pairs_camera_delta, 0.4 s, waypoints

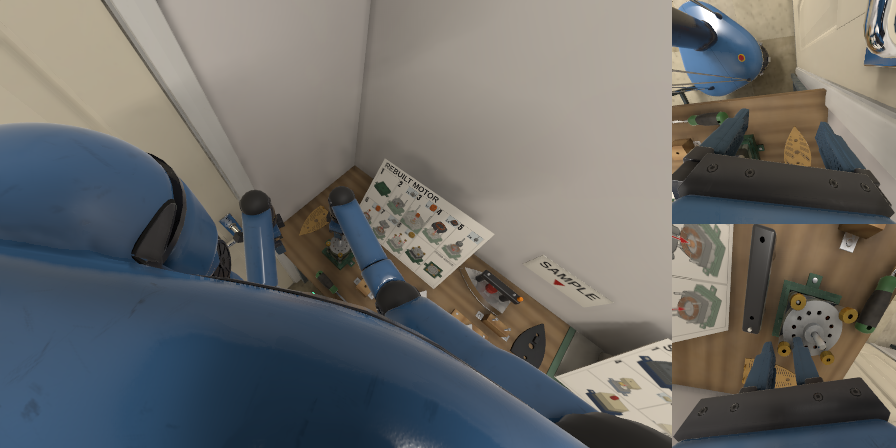R 15 29 881, 0 46 89, -34 84 -43, 27. L -208 49 813, 0 45 89, -47 -79 40, 94. Base. Camera 903, 0 -46 -89

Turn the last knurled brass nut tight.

R: position x=+1 y=+0 z=+1 rotation rx=+0.0 ry=-25.1 rz=-48.9 | L: position x=+0 y=+0 z=+0 | base forward=+0 left=+0 turn_left=+0.0
